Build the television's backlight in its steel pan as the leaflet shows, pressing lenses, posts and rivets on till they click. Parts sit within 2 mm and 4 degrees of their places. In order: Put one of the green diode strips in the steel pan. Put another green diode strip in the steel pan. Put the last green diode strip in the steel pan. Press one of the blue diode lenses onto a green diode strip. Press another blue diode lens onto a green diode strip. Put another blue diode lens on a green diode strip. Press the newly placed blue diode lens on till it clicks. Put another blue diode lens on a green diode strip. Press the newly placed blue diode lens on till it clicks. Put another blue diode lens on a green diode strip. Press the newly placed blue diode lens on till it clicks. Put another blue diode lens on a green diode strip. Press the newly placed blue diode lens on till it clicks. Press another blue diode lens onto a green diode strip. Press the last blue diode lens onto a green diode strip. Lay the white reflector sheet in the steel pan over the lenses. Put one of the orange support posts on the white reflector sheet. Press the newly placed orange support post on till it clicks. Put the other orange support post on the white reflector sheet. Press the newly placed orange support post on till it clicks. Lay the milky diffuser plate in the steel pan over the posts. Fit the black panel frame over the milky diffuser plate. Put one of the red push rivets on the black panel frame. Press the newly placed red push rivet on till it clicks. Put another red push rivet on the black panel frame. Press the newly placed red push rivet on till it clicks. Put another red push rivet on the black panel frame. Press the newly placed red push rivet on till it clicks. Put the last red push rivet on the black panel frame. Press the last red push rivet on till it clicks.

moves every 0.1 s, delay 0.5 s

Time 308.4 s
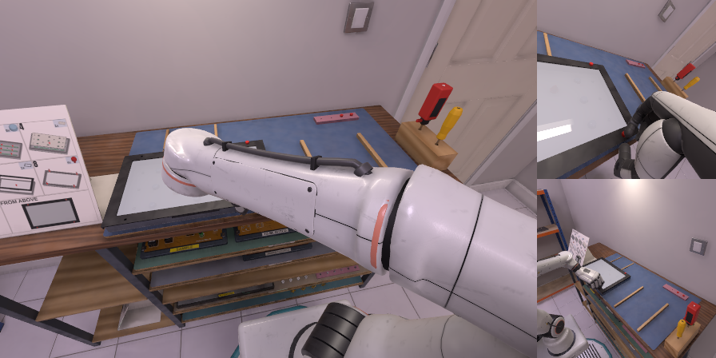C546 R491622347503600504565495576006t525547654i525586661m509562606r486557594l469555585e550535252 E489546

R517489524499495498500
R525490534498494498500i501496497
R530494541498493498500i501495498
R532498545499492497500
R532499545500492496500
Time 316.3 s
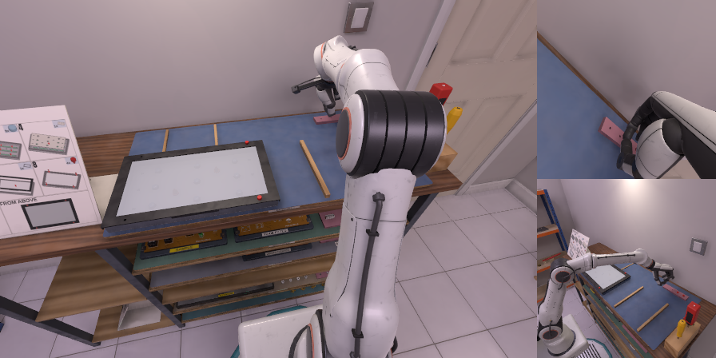C546 R556617448535593507494495600000t524557654i527575657m509562604r486558593l470555584e534543309 E489546

R535507517t500491501i498511500m500499505r500498504
R540507520t500491500i498511500m500499505r500498504l500500502
R543506522t500494500m500500503r500500503l500500502
R542507521t500498500m500501502r500501502l500500502
R535506517r500501502
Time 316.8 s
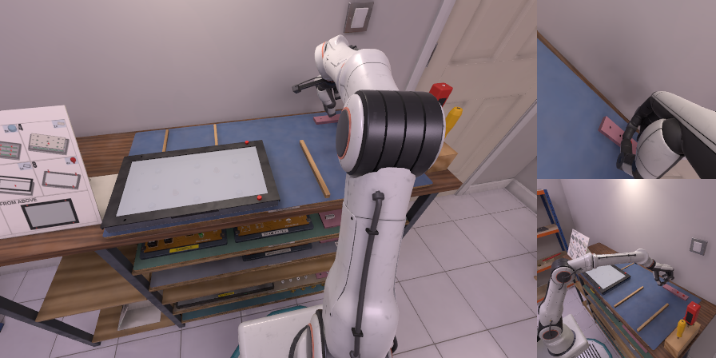C546 R558618449535594506494496600000t524557654i527574657m509562599r486558587l470556579e535544310 E489546

R527504513l501499501
R515501508l501499501
Rl501499501
hold
R499498499
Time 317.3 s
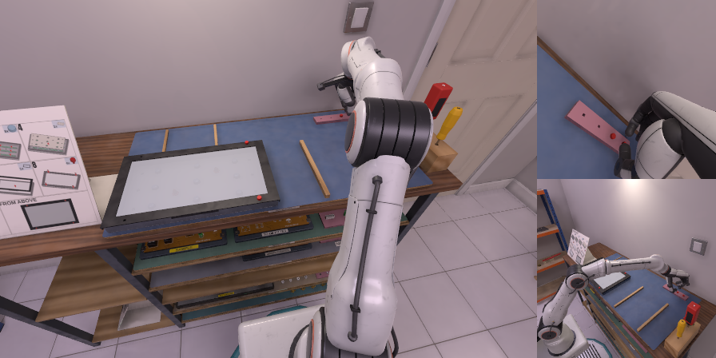C546 R578622460534594505494497600006t524547655i525587656m509561604r486557593l469556583e543554323 E489546

R500499499
R498505499
R495512500
R494514500
R497511499
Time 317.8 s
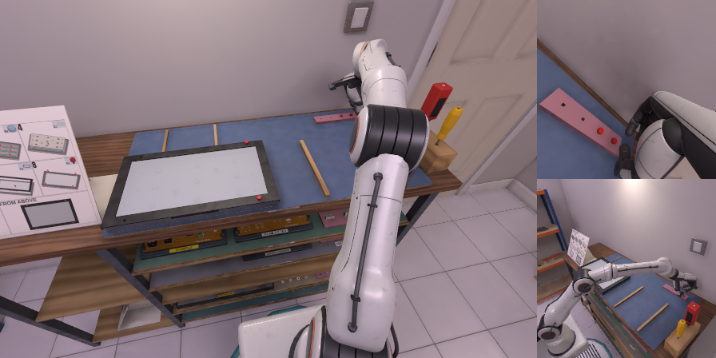C546 R586624464534594505494496600006t524547655i525587657m509562605r486557594l470555584e546558327 E489546

R499506498
R500503499
R500501499
hold
Rt500504500i501496500
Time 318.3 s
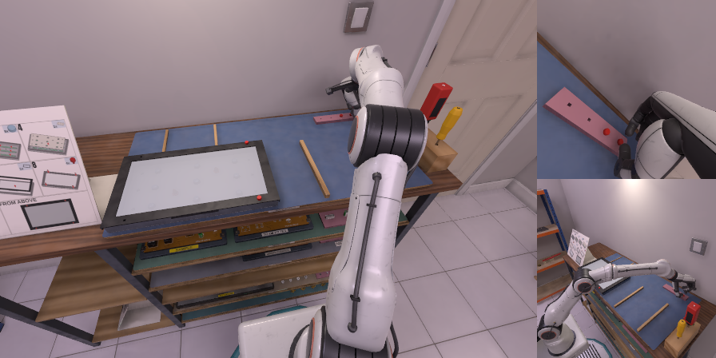C546 R585628465534594505494496600006t524547655i525587657m509562605r486557594l470555584e546558327 E489546

Rt500505500i501495500
hold
Rt500503500i500495500
Rt500503500i500495500
Rt500503500i500495500
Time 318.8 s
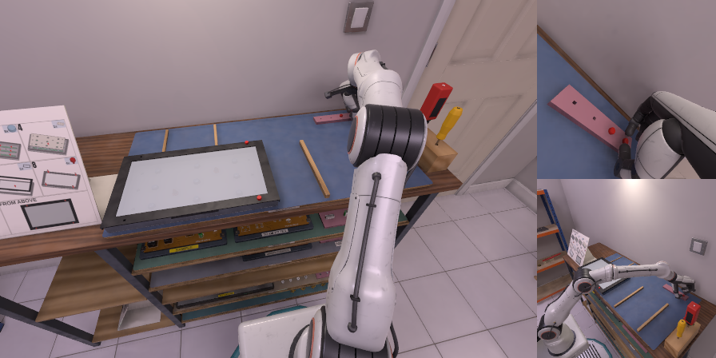C546 R584630464534594506494496600006t524547655i525587657m509562605r486557594l470555584e546558327 E489546

Rt500504500i500500499
Rt500501498i500497498r500500499
Rt501503497i501495497m500500496r500500496l500501497
Rl501500496
Rm500500495r500500496l501501496
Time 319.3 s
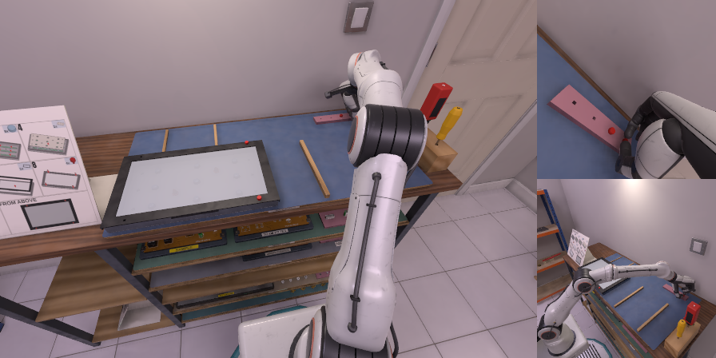C546 R584630464534594506494496600000t524552655i526581657m509562605r486557594l470555584e546558327 E489546

Rm500500495r500500496l501501496
Rr500500496
Rm500500496r499501496l500501497
Rm500500496r499501496l500501497
hold
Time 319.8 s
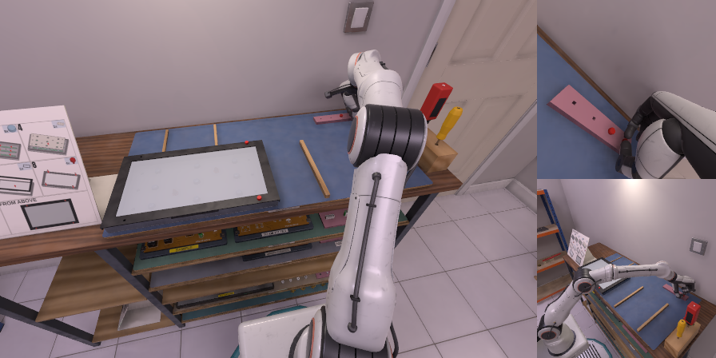C546 R584630464534594506494496600000t524553654i526581657m509562602r486557591l470556582e546558327 E489546

R499498499m500501497r500501497l500501498
R499496499
R500494499
R500492499m500501499r499502499l500500499
R500490499
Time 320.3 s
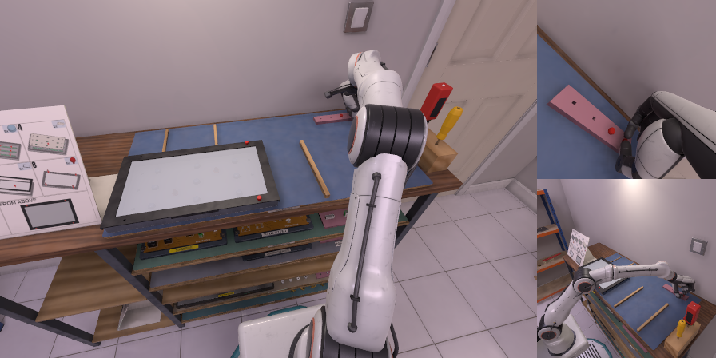C546 R584630464534594506494496600000t524553654i526581657m509562595r486557585l470558577e546558327 E489546

R498487497
R493482494
R484478488
R472479478
R463484471
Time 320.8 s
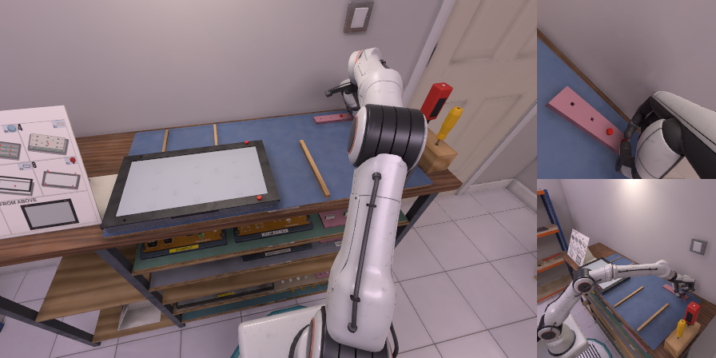C546 R584629464534594506494496600000t525552655i526580657m509563592r486559582l469559574e546558327 E489546

R459490468
R458496468
R457499467
R457500467
R457500466
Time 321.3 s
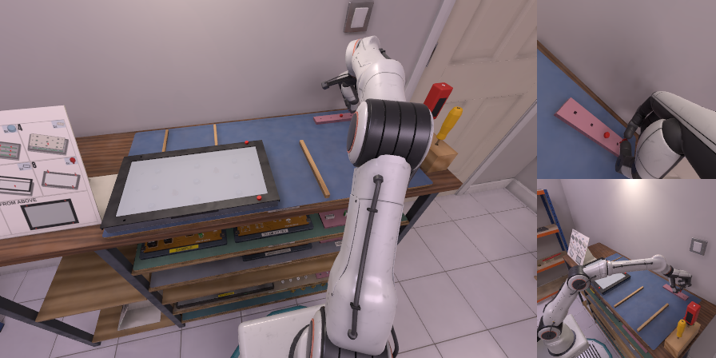C546 R578620459534594506494496600000t525552655i526580657m509564592r485560582l469559574e542552321 E489546

R458500467
R458500467
R458500467
R458500467
R458499467
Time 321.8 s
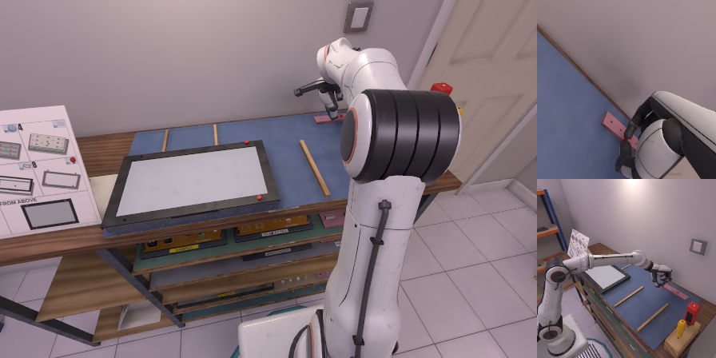C546 R555617442535593507494495600000t525552655i526580657m509564592r485560582l469559574e533540303 E489546

R458500467498500501500
R458500467
R458500468
R457500467499500501500
R457500467
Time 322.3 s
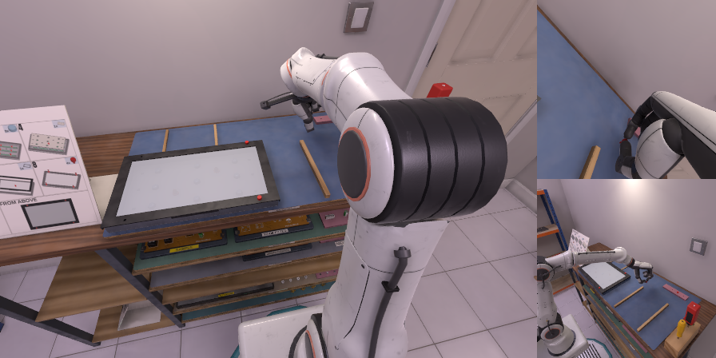C546 R532617425535593507494495600000t525552655i526580657m509564592r485560582l469559574e529535287 E489546

R458500468
R458500468
R458500467
R458500467
R458500468
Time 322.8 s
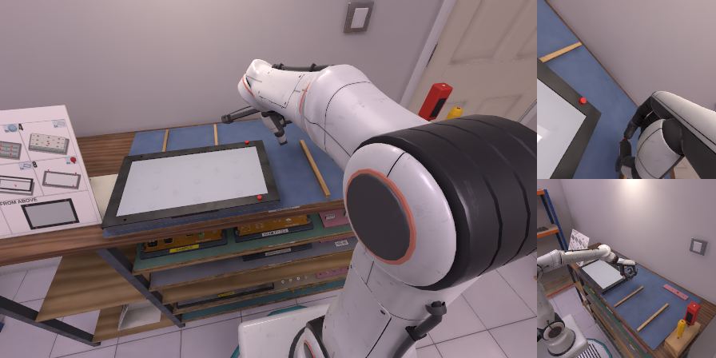C546 R509617407535593507494495600000t525552655i526580657m509564592r485560582l469559574e528533275 E489546

R458500468
R458500468
R457500467498500501500
R458500467
R458500468
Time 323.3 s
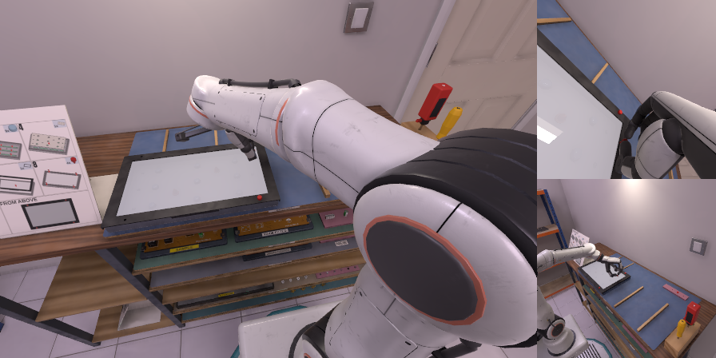C546 R486617390535593507494494600000t525552655i526580657m509564592r485560582l469559574e529532270 E489546

R458500468
R457500467
R457500467
R457500468
R459500468
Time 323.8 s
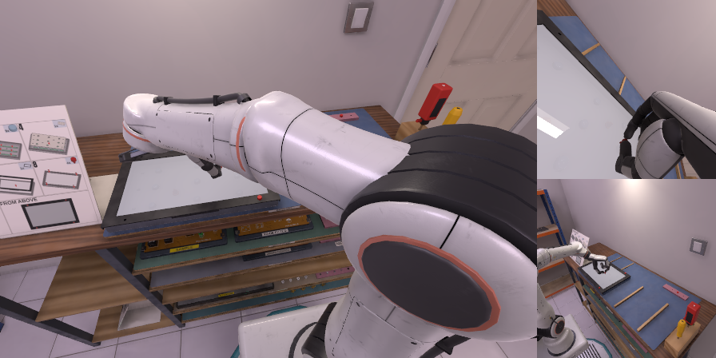C546 R463617372535594507494495600000t525552655i526580657m509564592r485560582l469559574e526533271 E489546

R458500467
R458500468
R459500469
R463500471
R470500477
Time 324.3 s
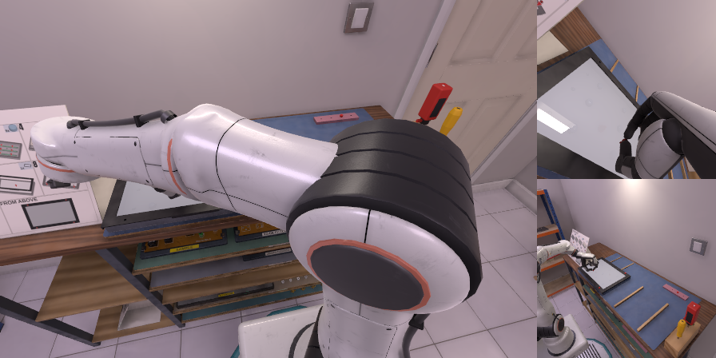C546 R440617355535594507494495600000t525552655i526580657m509564592r485560582l469559574e517534274 E489546

R479500484
R491500492
R499499498
hold
hold
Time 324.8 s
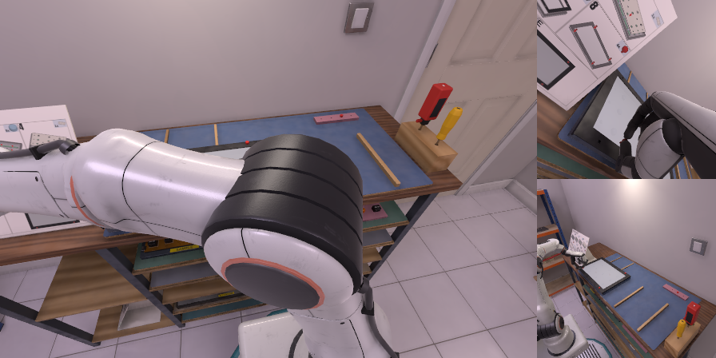C546 R418617338535594507494495600000t525552655i526580657m509564592r485560582l469559574e502538275 E489546

hold
hold
R502499501
hold
hold
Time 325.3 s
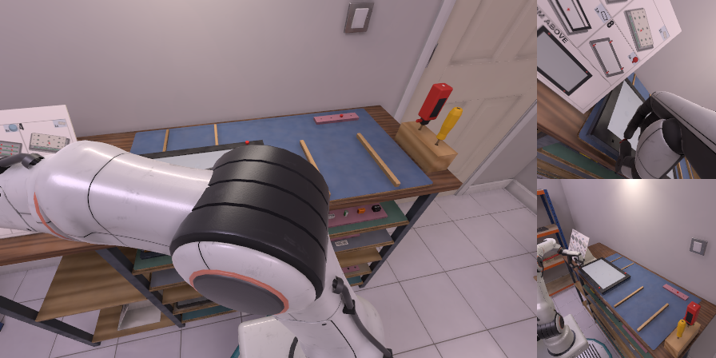C546 R413617334534594506494496600000t525552655i526580657m509564592r485560582l469559574e498539274 E489546

R501500500
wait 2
R499504501
R496511502
R497511502
R499506500
R501503500
R501503500
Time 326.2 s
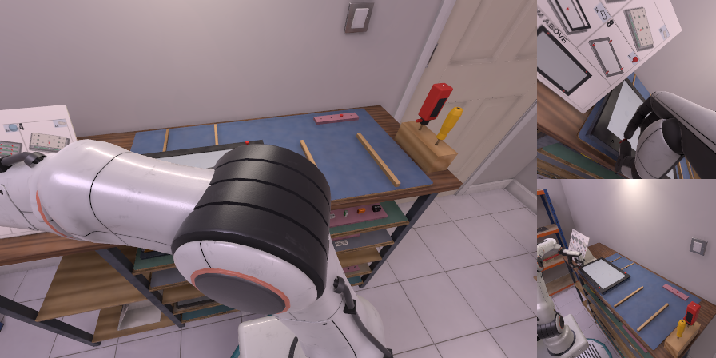C546 R413617334534594506494496600000t525552655i526580657m509564592r485560582l469559574e498539274 E489546

R501503500
R501503499
R501503499
R502503500
hold
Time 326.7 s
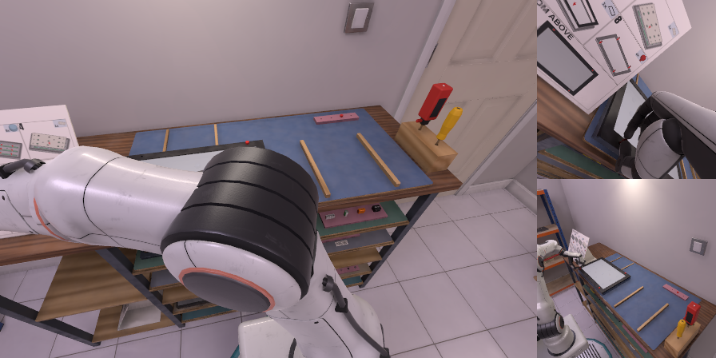C546 R411622335534594506494496600000t525552655i526580657m509564592r485560582l469559574e496540275 E489546

R501500500
hold
hold
Rt500502499i500498499
Rt500501500i500499500
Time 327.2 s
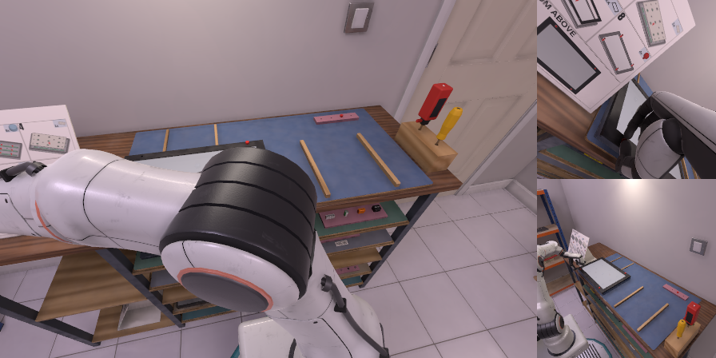C546 R412624335534594506494496600000t525552654i526580657m509564592r485560582l469559574e495540275 E489546

Rt500499500i500501500
Rt500498500i500502500
Rt500497500i500503500
Rt500497500i499503500
Rt500496500i499505500m500499505r500498503l500499502
Rm500499508r500498506l500500504
Rm499500509r500499505l500500505
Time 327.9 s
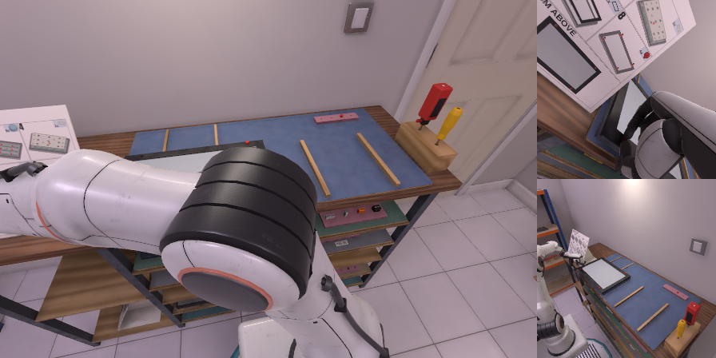C546 R411624335534594506494496600000t524552654i526580657m509564592r485560582l469559574e495540275 E489546

Rm499502505r500500503l500500505
R501498500500500502500m500500503r500500503l502497505
R503496500499500508500m500500503l502497505
R505495499499500514500r500500503
R505495496499500516500m500500502r500500503
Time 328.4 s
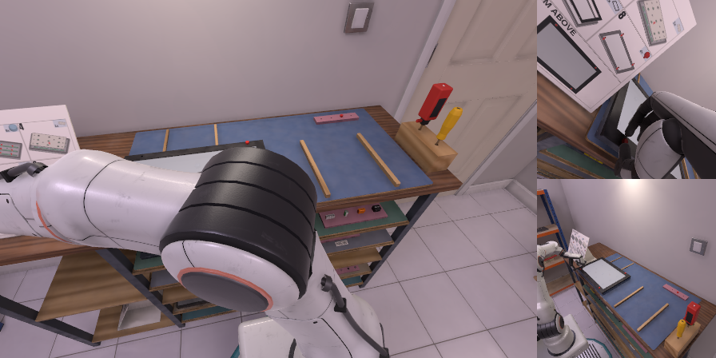C546 R412624335534594506494496600006t524547654i525587657m509563598r485558586l468558577e495540275 E489546

R505496492499500516500m500499502r500500503l500500501
R505497487500500515500r500500503
R505500487500500513500m500499502
R503504492499500507500m500500501
R501508498
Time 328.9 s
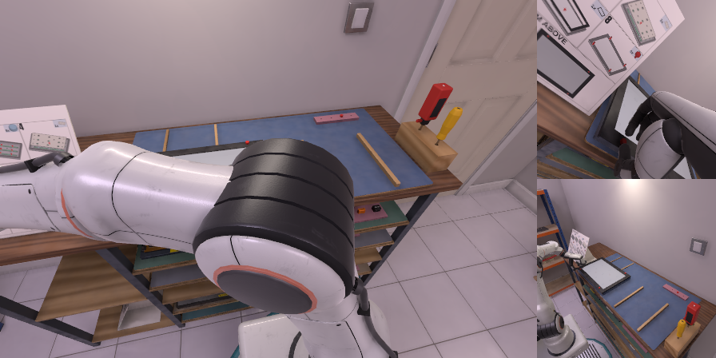C546 R412623334521598505495496600007t524547654i525587657m509563603r486558591l470555584e502538274 E489546

R501512501
R502515500
R502518499
R501520499499500499500i499502504
R501519498i499503506
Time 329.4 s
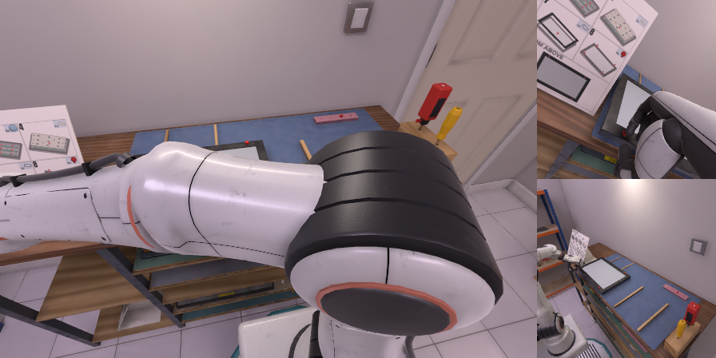C546 R412623330500600504495496600006t524547654i525587656m509561605r486557594l469555585e516534270 E489546

R501517497i498504508
R501510497i498505509
R501504498i498505510
R501498499i498505509
R501495499i498505507
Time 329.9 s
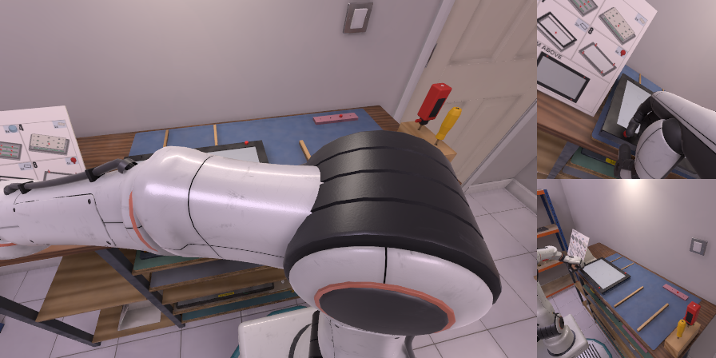C546 R411625331498600506496494600005t524547654i526584651m509562605r486557594l469555585e516534271 E489546

R502497500i499505504
hold
Ri499504500
hold
R506499505500500499500i499503499
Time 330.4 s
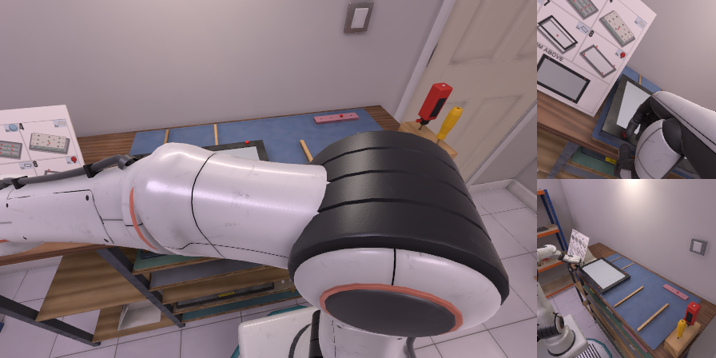C546 R412623330499600505495495600006t524547654i525586659m509562605r486557594l469555585e517534270 E489546

R516495513500498499500i500502499
R527493522500496498500i500499498
R535494529500495498500i501497497
R539497533500494498500i501497498
R541498534501493497500
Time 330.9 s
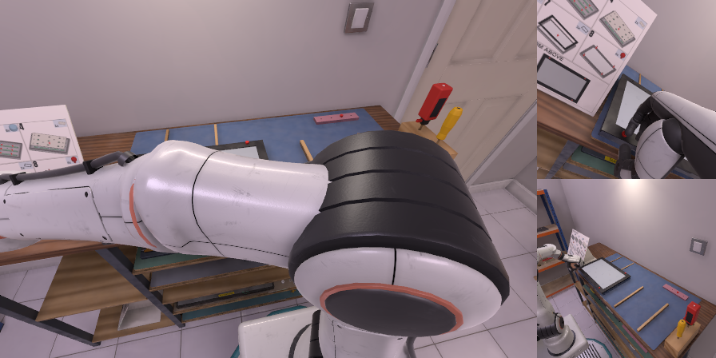C546 R412622330500600504495496600008t524547654i524589660m509562605r486557594l469555585e517534270 E489546

R542498534501494497500
R541499533502494498500
R542499534502494498500
R542499534502494497500
R542499534502494497500
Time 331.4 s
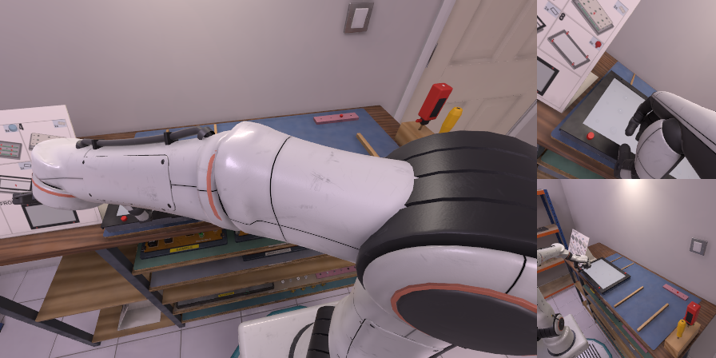C546 R429620344503600504486497599007t524547654i525588657m509562605r486557594l469555585e527532268 E489546

R542500534502494497500
R542499534502494497500
R541499534502494497500
R541499534502494497500
R542499534502494497500
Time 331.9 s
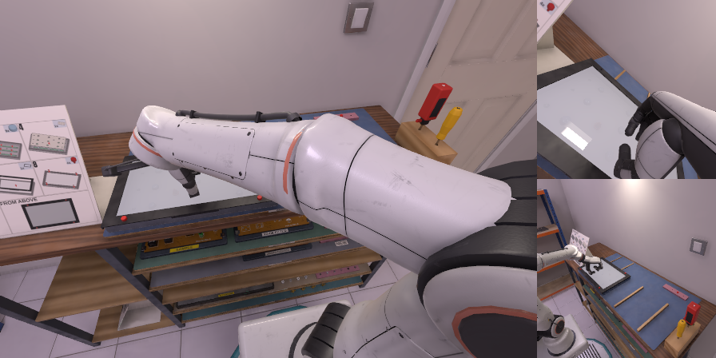C546 R451620362507600506473497596007t524547654i525587657m509562605r486557594l469555585e536532263 E489546

R542499534502494497500
R541499534502494498500
R541500533502494498500
R542499534503494497500
R542500534503494497500
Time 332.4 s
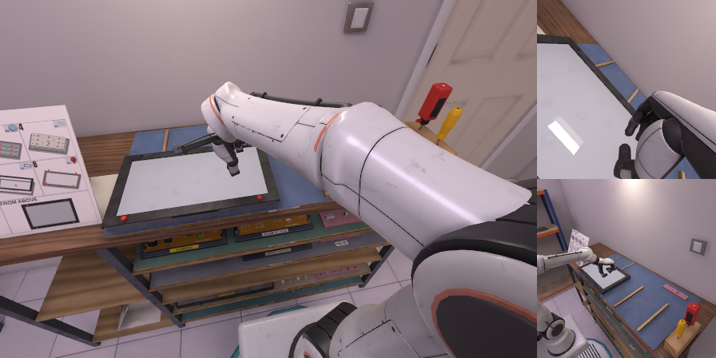C546 R474620381511599508461497592007t524547654i525587657m509562605r486557594l469555585e536533260 E489546

R542500533502494497500
R541499532502494497500
R541499533503494497500
R542499534503494497500
R542500533502494497500
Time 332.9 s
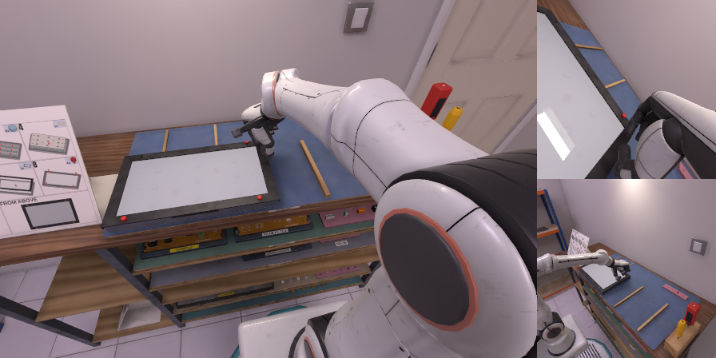C546 R496620400513598512450496587007t524547654i525587657m509562605r486557594l469555585e531532267 E489546

R541500532502493497500
R541500532502493498500
R542499533503494498500
R542499533503494498500
R541499532503494498500
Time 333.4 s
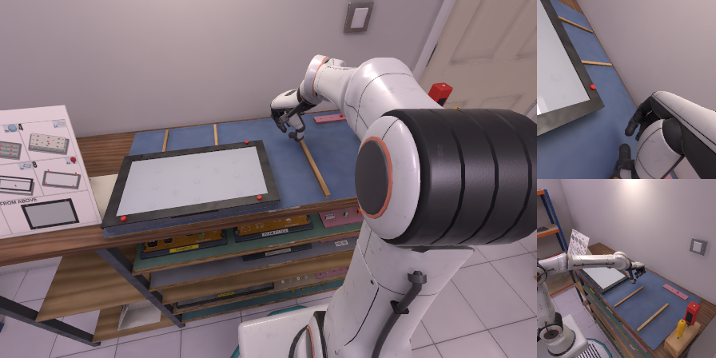C546 R519620419516597516440496580007t524547654i525587657m509562605r486557594l469555585e531534282 E489546

R541499532503494497500
R541499533503494497500
R541500533502494498500
R540501532502494498500
R539502531503494498500
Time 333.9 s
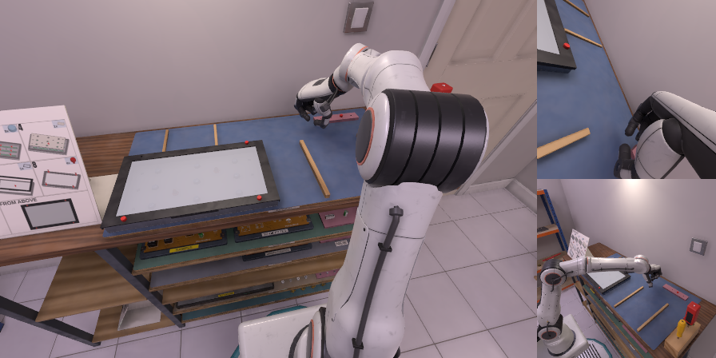C546 R542620437517596522430496571007t524547654i525587657m509562605r486557594l469555585e538540301 E489546

R535503528503495499500
R528505522503496499500
R519506515502497499500
R509503507
hold
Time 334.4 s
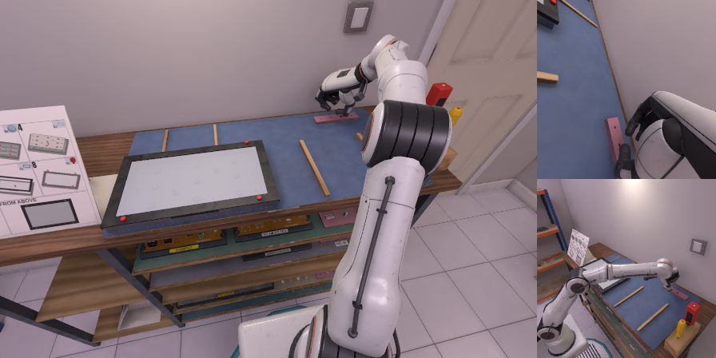C546 R564621456517595526422497562007t524547654i525587657m509562605r486557594l469555585e549554321 E489546

hold
hold
hold
hold
R498498499
